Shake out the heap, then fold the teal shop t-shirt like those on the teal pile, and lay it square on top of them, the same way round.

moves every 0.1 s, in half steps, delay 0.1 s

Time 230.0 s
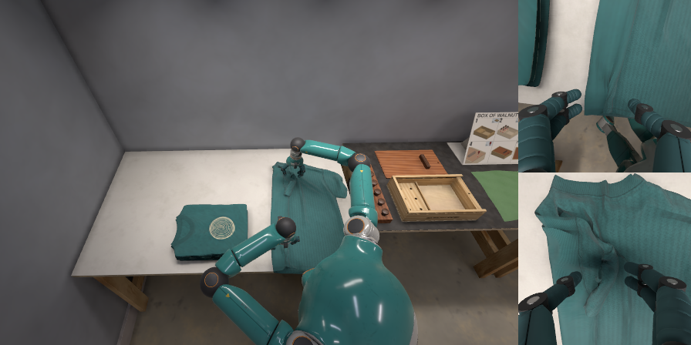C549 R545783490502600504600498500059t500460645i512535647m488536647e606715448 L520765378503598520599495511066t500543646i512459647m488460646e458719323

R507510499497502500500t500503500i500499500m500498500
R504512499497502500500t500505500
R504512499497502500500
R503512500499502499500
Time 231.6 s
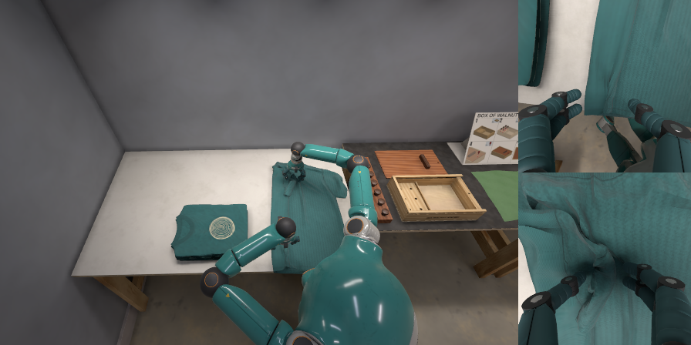C549 R547792490503600500600497497052t500465645i512534647m488534647e605718449 L520765378503598520599495511066t500543646i512459647m488460646e458719323

hold
R500502500
R500504500
R500506500
R500508500
R500510500
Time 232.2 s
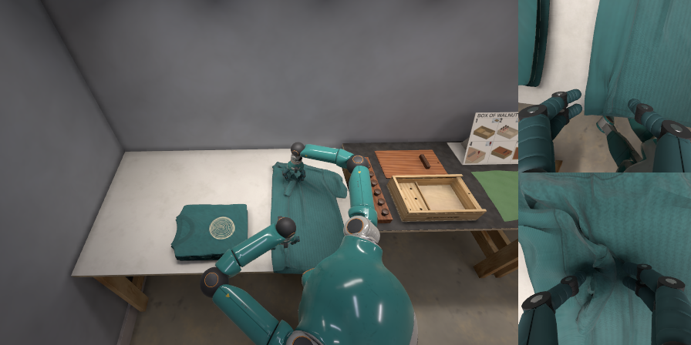C549 R547793489503600500600497497052t500465645i512534647m488534647e605719449 L520765378503598520599495511066t500543646i512459647m488460646e458719323

R500510500
R500508500
Re496494501
R500502500
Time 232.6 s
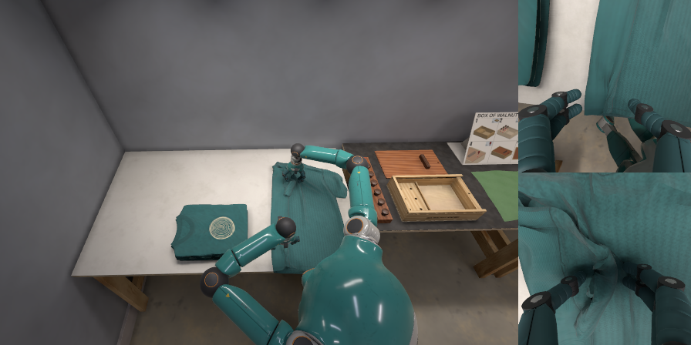C549 R547795489503600500600497497052t500465645i512534647m488534647e605719449 L520765378503598520599495511066t500543646i512459647m488460646e458719323

hold
hold
hold
Rt500504500i500496500m500496500
R499500501t500505500i500495500m500495500
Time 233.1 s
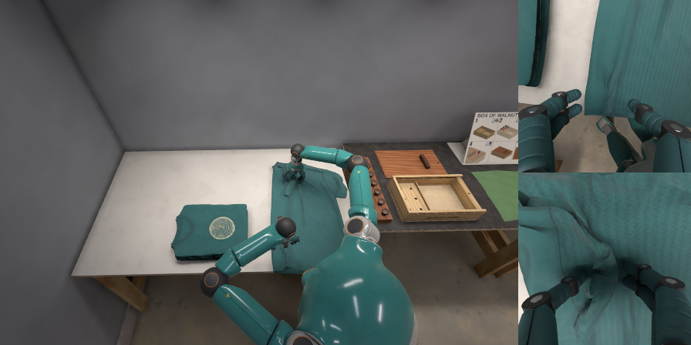C549 R547795489503600500600497497050t500466645i512533647m488533647e605719449 L520765378503598520599495511066t500543646i512459647m488460646e458719323

Ri500495500m500495500
Rt500505500i500495500m500495500
Rt500505500i500495500m500494500
Rt500505500i500495500
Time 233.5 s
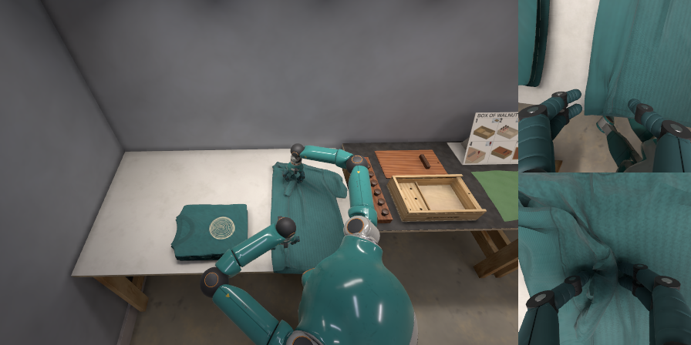C549 R547795490503600500600497497038t500472645i512527647m488527647e605719449 L520765378503598520599495511066t500543646i512459647m488460646e458719323

Rt500505500i500495500m500494500
Rt500505500i500495500m500494500
Rt500505500i500495500m500494500
Rt500505500i500495500m500494500
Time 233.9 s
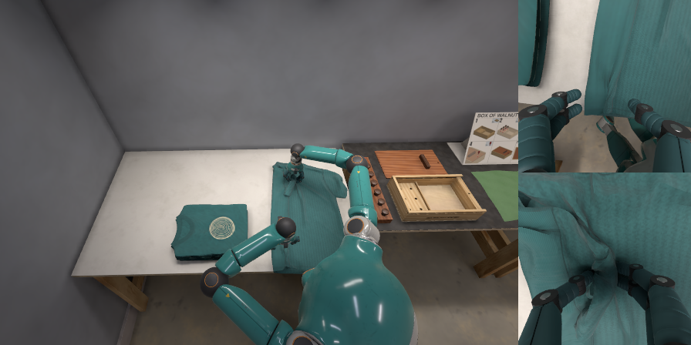C549 R547795490503600500600497497027t500477645i512521647m488521647e605719449 L520765378503598520599495511066t500543646i512459647m488460646e458719323

Rt500505500i500495500m500494500
Rt500505500i500495500m500494499
Rt500505500i500495500m500493499
Rt500505500i500495500m500493499
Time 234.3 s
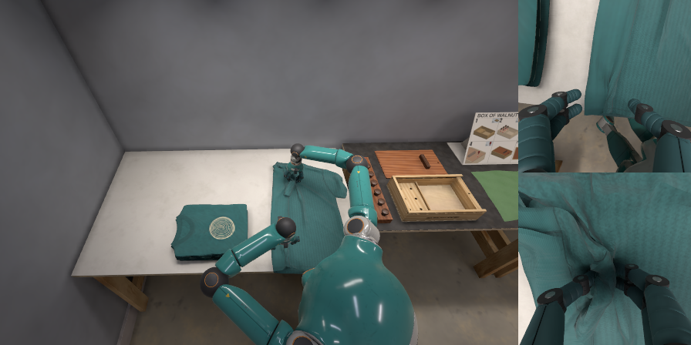C549 R547795490503600500600497497016t500483645i512516647m488516647e605719449 L520765378503598520599495511066t500543646i512459647m488460646e458719323

Rt500505500i500495500
Rt500505500i500495500m500495500
Rt500505500i500494500m500495500
Rt500505500i500494500m500494500
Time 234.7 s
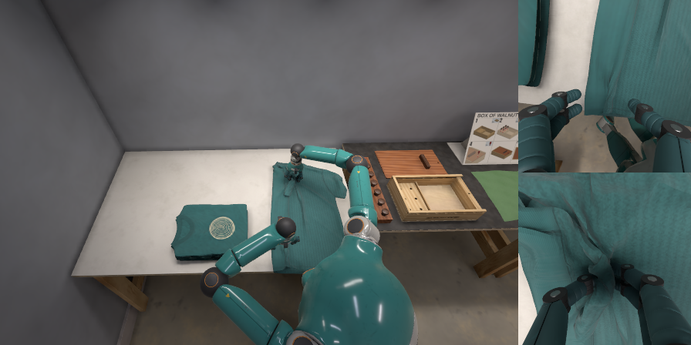C549 R547795490503600500600497497006t500488646i512511647m488511647e605719449 L520765378503598520599495511066t500543646i512459647m488460646e458719323

Rt500506499i500494499m500494499
Rt500507499i500493499m500493499
Rt500502499i500492499m500492499
Rm500497499
Rt500511495i500492496m500492496
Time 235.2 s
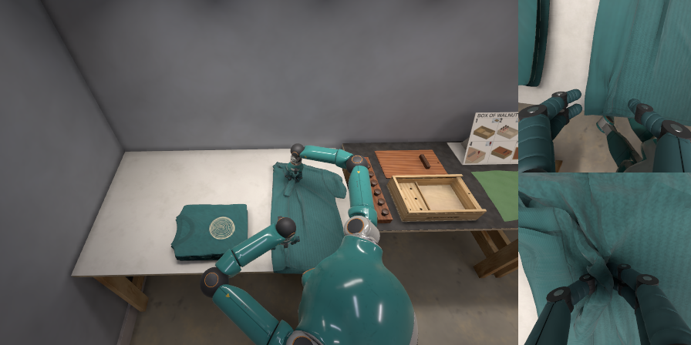C549 R547795490503600500600497497003t500488647i512508648m488508648e605719449 L520765378503598520599495511066t500543646i512459647m488460646e458719323

Rt500524488i500483491m500483491
Rt500534479i500475485m500474485
Rt500536477i500472483m500472484
Ri500473484
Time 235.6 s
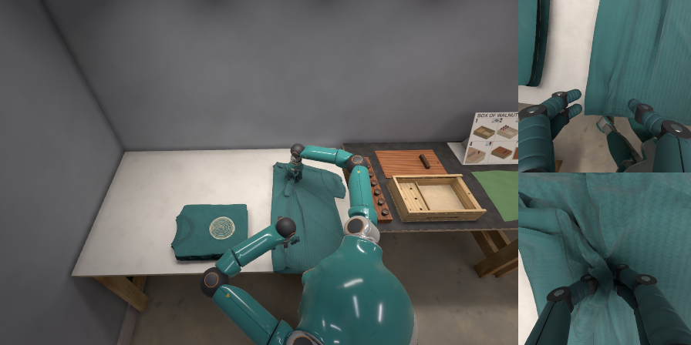C549 R547794490503600500600497497000t500492645i512506647m488507647e605719449 L520765378503598520599495511066t500543646i512459647m488460646e458719323

Rt500532479
hold
hold
R497500500
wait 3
R497502500
hold
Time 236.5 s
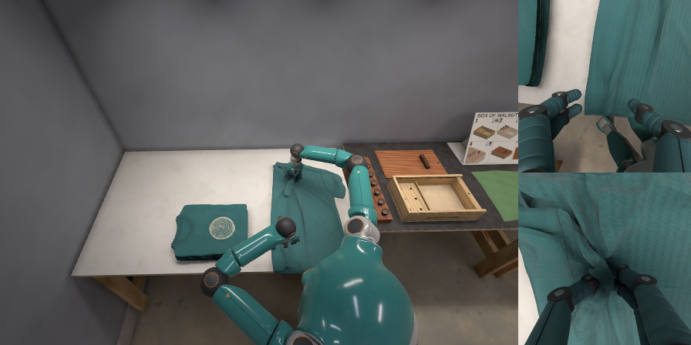C549 R546794489503600500600497497000t500492645i512506647m488507647e604719449 L520765378503598520599495511066t500543646i512459647m488460646e458719323

hold
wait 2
R497500500
hold
hold
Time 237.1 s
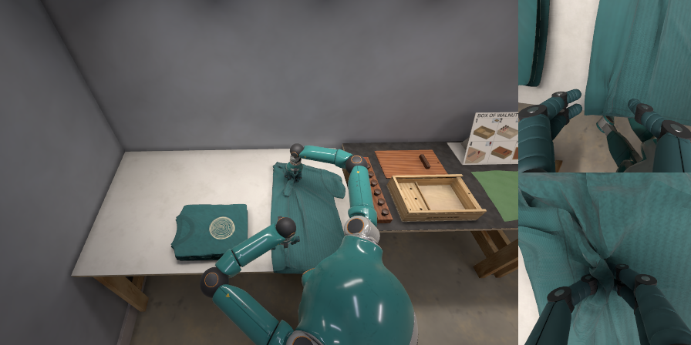C549 R546794489503600500600497497000t500492645i512506647m488507647e604719449 L520765378503598520599495511066t500543646i512459647m488460646e458719323

hold
R497502500
hold
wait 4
R497492500501498501500
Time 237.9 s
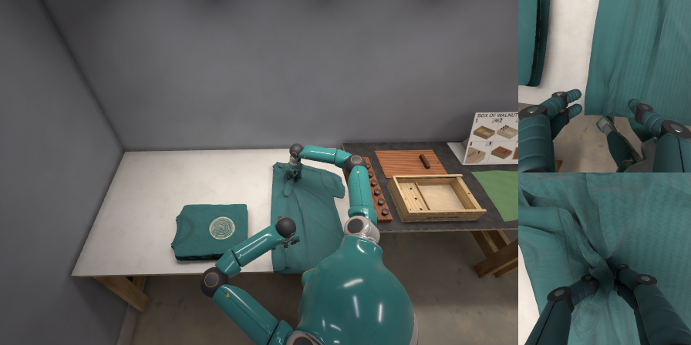C549 R546795489503600500600497497000t500492645i512506647m488507647e604719449 L520765378503598520599495511066t500543646i512459647m488460646e458719323

R494482500500496503500
R487468501498496504500
R483460502500496506500
R476458500
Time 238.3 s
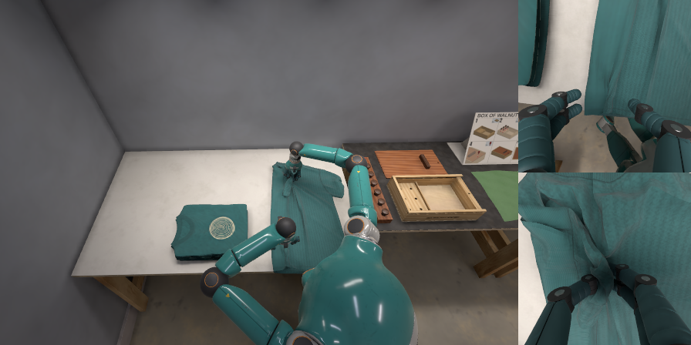C549 R543789490500600500600500500000t500492645i512506647m488507647e604717449 L520765378503598520599495511066t500543646i512459647m488460646e458719323

R473462497
R466466498500498500500
R466470498
R473478500
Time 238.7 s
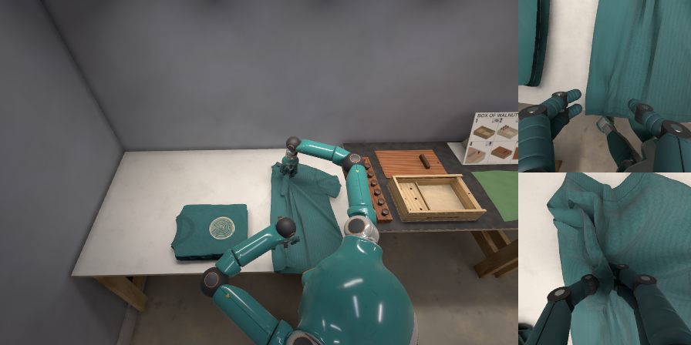C549 R536781489500600500600500501000t500492645i512506647m488507647e599717449 L520765378503598520599495511066t500543646i512459647m488460646e458719323

R483486499
R493494501
R497498500
hold
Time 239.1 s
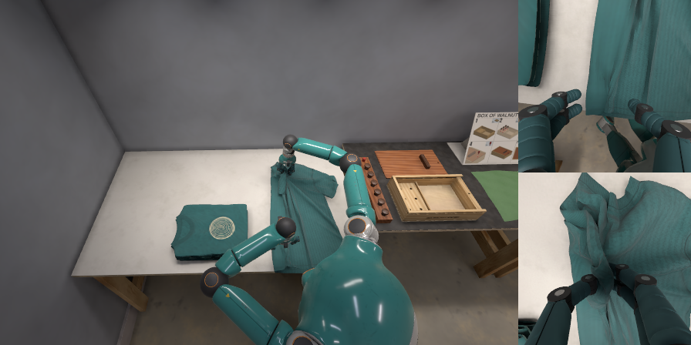C549 R534779489500600500600500501000t500492645i512506647m488507647e597717450 L520765378503598520599495511066t500543646i512459647m488460646e458719323

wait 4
R506502500
R511504501
R518506502
R523508501
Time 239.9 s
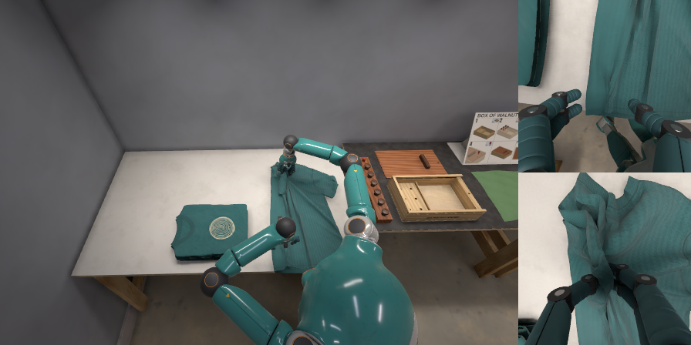C549 R535780489500600500600500502000t500492645i512506647m488507647e599717449 L520765378503598520599495511066t500543646i512459647m488460646e458719323

R527510500
R524508500
R520506501
R511504501
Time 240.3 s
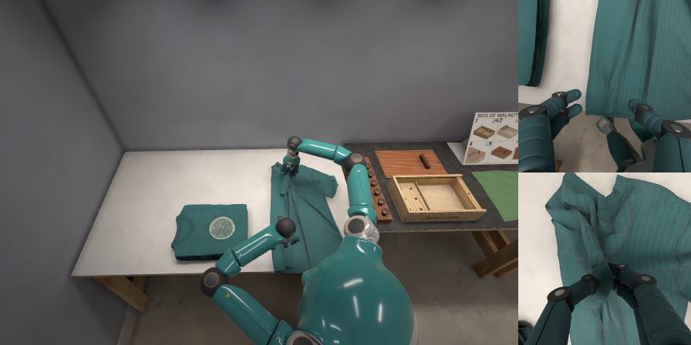C549 R541782489500600500600500501000t500492645i512506647m488507647e603716449 L520765378503598520599495511066t500543646i512459647m488460646e458719323

R506502500
R503502500
hold
hold
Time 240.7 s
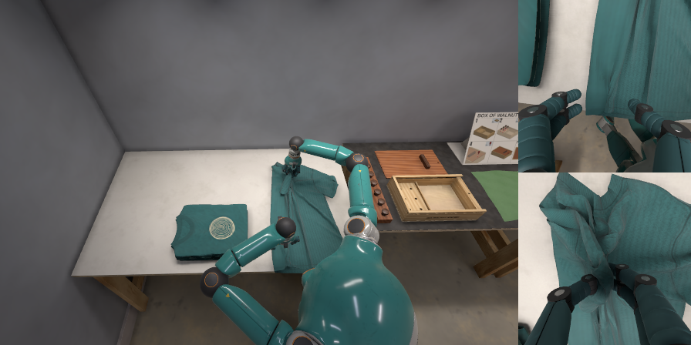C549 R542782489500600500600500501000t500492645i512506647m488507647e604716449 L520765378503598520599495511066t500543646i512459647m488460646e458719323

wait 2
Ri500474484m500474485
Rt500523486i500482489m500481490
Rt500506496i500496496m500496497
Rt500494500i500507499m500507500
Rt500492501i500509500m500508500
Rt500491501i500509500m500508500
Rt500495500i500505500m500504500
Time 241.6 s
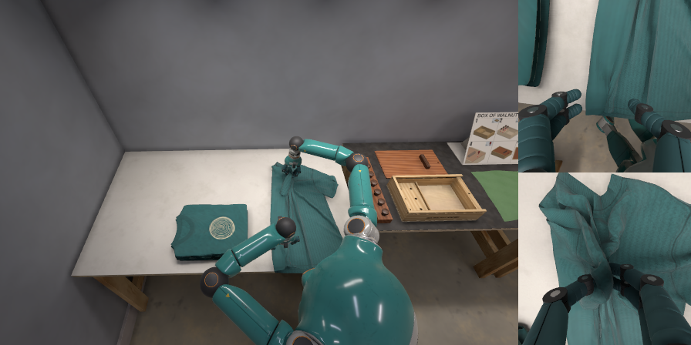C549 R542782489500600500600500501012t500485645i512514646m488514646e604716449 L520765378503598520599495511066t500543646i512459647m488460646e458719323

Rt500499500i500501500m500501500
hold
Rt500504499i500498499m500498499
Rt500509497i500494498m500494498
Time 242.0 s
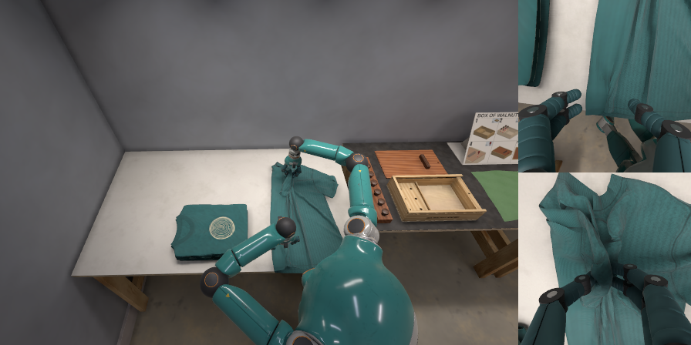C549 R542782489500600500600500501013t500484645i512515646m488515646e604716449 L520765378503598520599495511066t500543646i512459647m488460646e458719323

Rt500512495i500491497m500491497
Rt500508497i500493498m500493498
Rt500502499i500497499m500497499
Rt500500501i500500501m500499501
Rt500499501i500501501m500501501
Rt500498501
hold
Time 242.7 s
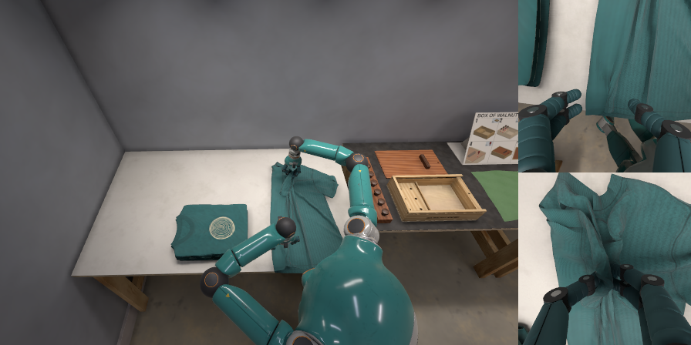C549 R542782489500600500600500501005t500489645i512511646m488510646e604716449 L520765378503598520599495511066t500543646i512459647m488460646e458719323

Rt500499501
Rt500499501i500501501
Rt500502500i500499500m500499500
Rt500512495i500491497m500491497
Rt500522487i500482491m500483492
Rt500528482i500477488m500477488
hold
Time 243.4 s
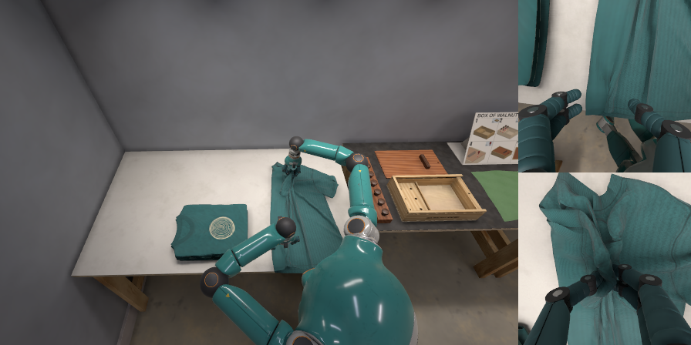C549 R542782489500600500600500501000t500494643i512507644m488507645e604716449 L520765378503598520599495511066t500543646i512459647m488460646e458719323

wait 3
R494496500
R487494501503500500500
R479490500504498502500
R472488499504496502500
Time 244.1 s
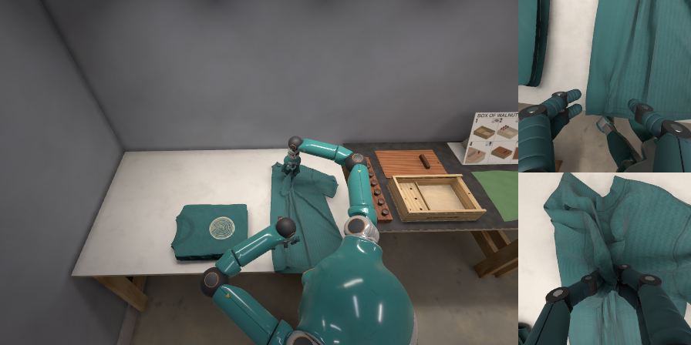C549 R539781490500600502600500502000t500494643i512507644m488507645e602716449 L520765378503598520599495511066t500543646i512459647m488460646e458719323

R469486498506496500500
R470488497
R479490498503498500500
R486494499503498500500
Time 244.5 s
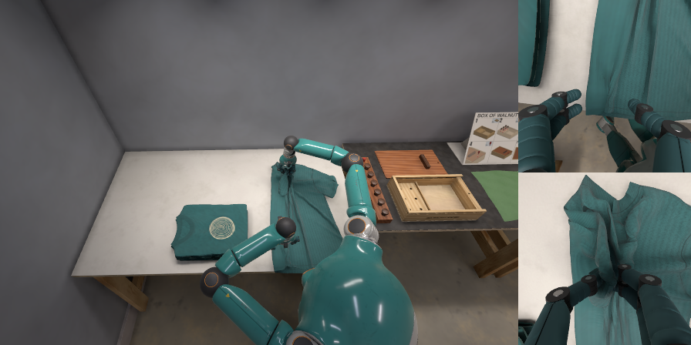C549 R533779489499600504600501504000t500494643i512507644m488507645e598716449 L520765378503598520599495511066t500543646i512459647m488460646e458719323

hold
hold
R500500500
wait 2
R493496501
R484492501501500501500
